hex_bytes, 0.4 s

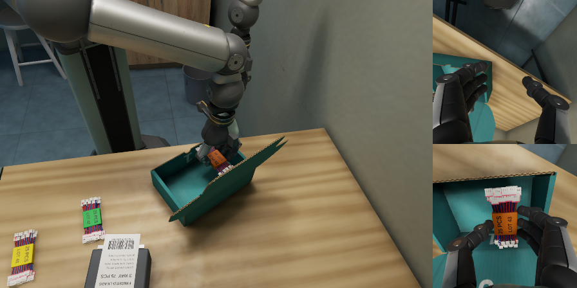R 52 619 459, 0 100 0, 78 0 63, 38, tips 0 -28 145, 23 29 147, 0 28 146, -23 28 147. L 90 562 646, -2 98 -19, 77 14 62, 60, tips 0 40 145, 23 -38 146, 0 -38 147, -23 -38 146. Base. Camera 1515, 7 77 63, 100 -9 0

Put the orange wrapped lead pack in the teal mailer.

7BE7F9A9F800800800D00800800800800800800800800800800800800800800800800800800862800800800800800800800800800800800800800800800
